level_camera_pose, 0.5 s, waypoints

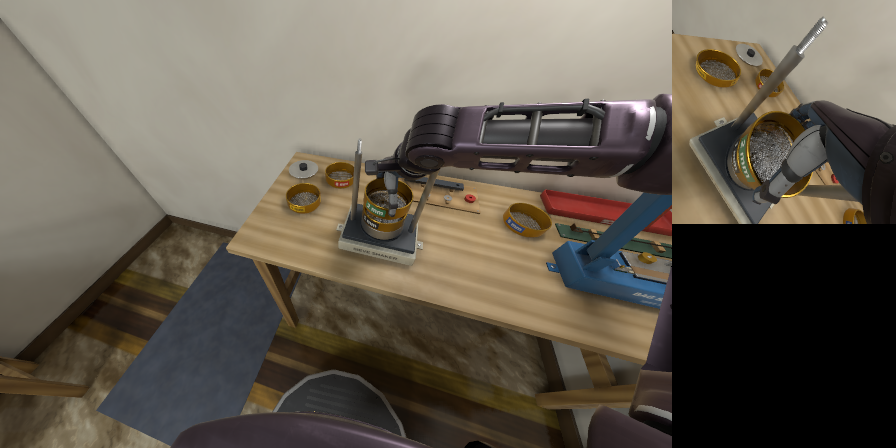R 108 330 362, 0 100 -4, -7 4 100, 81, tips 13 -17 100, 17 95 100, 3 95 102, -11 92 101, -24 88 86. Base. Head 11 50. Camera 489, 0 76 65, 100 0 0
R527583341500600496493504600081t500500500i500500500m500500500r500500500l500500500 B500500500 E500500

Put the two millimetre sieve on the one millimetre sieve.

R528585343500600496494504600081t498506501i499495502m500494501r501494502
